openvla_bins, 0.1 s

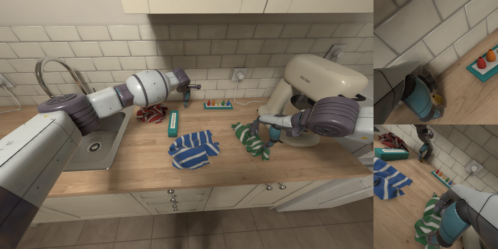R 329 63 560, -1 71 70, -26 -68 68, 57, tips 21 19 154, 30 97 154, 6 96 154. L -4 -151 861, 0 70 71, -8 71 -70, 44, tips 21 -26 153, 29 -90 154, 6 -90 154. Base. Head -5 45. Camera 1449, 0 -71 -71

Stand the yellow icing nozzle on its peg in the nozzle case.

127 124 126 128 128 128 122 128 128 128 128 128 128 128 128 128 128 130 130 128 128 128 93 128 128 128 128 128 128 128 128 128 128 128 128 128 128
